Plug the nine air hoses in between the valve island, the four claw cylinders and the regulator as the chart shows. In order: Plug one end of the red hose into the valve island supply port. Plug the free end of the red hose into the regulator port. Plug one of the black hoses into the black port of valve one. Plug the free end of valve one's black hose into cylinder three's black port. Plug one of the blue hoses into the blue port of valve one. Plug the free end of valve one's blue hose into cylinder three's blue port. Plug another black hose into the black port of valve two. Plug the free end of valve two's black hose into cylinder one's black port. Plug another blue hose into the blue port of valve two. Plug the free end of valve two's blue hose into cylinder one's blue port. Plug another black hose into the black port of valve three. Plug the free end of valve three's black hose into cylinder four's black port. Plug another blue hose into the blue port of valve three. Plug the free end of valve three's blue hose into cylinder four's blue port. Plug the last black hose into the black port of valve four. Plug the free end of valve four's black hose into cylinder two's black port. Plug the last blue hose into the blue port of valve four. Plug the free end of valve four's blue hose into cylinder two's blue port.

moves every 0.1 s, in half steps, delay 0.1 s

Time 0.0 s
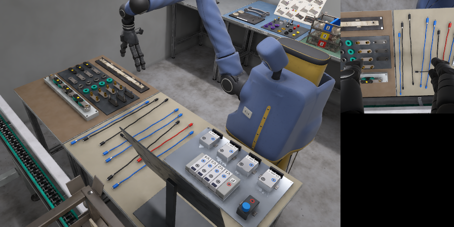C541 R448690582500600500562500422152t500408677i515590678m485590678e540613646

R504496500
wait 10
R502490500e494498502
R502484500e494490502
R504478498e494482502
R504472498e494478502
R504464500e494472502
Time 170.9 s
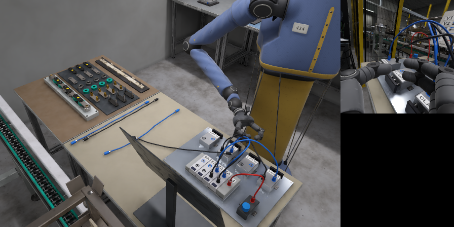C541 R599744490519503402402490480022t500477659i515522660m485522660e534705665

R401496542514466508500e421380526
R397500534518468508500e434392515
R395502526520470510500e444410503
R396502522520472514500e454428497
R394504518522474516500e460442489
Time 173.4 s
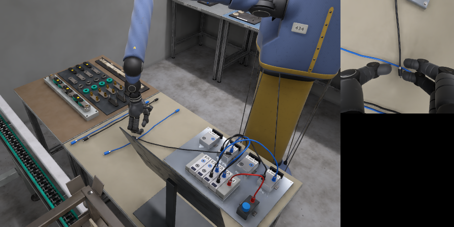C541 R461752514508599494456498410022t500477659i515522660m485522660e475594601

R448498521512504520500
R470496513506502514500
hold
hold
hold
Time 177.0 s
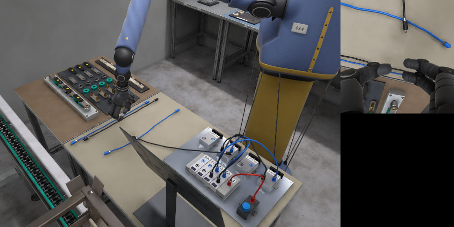C541 R436744532488599503447496415022t500477659i515522660m485522660e477590610

R490488522500504502500
R490490524500504502500
R492492524
R494492524502502502500
R494492524502504502500e500514512
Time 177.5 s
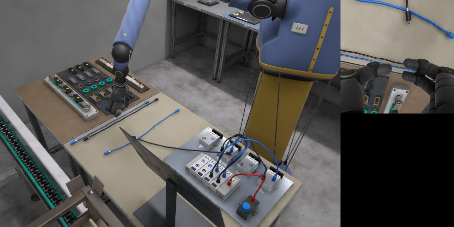C541 R432742537487599503445495417022t500477659i515522660m485522660e478590616

R496492522500504502500e502516522
R498494522e502518524
R498496520500504500500e500522518
R500498520e500526520
R500500520500502500500e500530520
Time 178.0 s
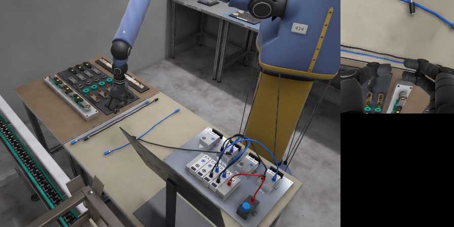C541 R430742543487599503442495419022t500477659i515522660m485522660e478592622

R502500516500502500500e500532520
R504502514500504500500e500534520
R504502514e500536520
R506504514e500536518
R506504510500502500500e500536516
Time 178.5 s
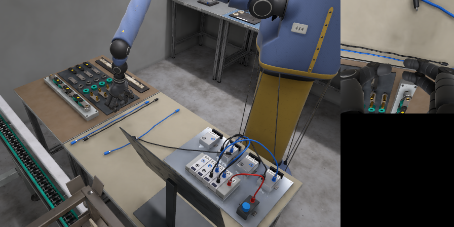C541 R430743547487599504440495420022t500477659i515522660m485522660e479596627

R508504508500502498500e500544518
R510506506e500542516
R510506504e500542514
R510506502500500498500e500540512
R510508498e498540504
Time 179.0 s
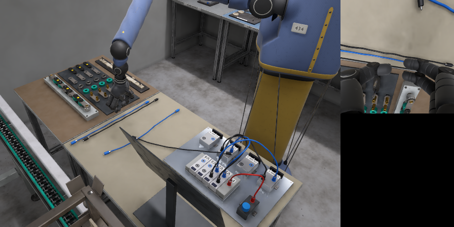C541 R431746549488599504439496421022t500477659i515522660m485522660e479602630

R512508500e498540502
R512508498500500498500e500536506
R514508494e500536504
R514506492500498498500e498540498
R514504490e498536498
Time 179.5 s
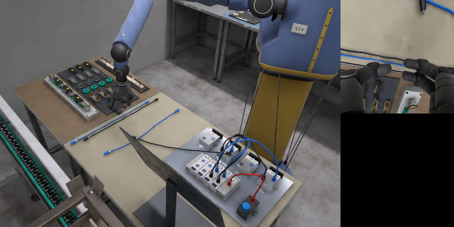C541 R434749547491599503439497421022t500477659i515522660m485522660e479609632

R514506490500498498500
R516510488
R512504486500498500500
R514504484500496498500
R514504484
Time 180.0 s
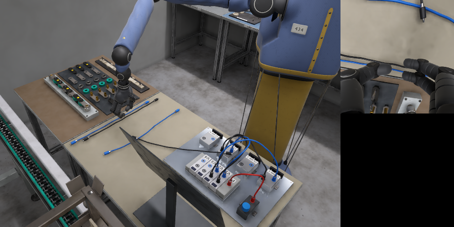C541 R437752544492600503441498420022t500477659i515522660m485522660e479614631

R514506484500498500500
R514504482500496500500e496528490
R514502480500496498500e496522488
R514502476498496498500
R519504472500496498500
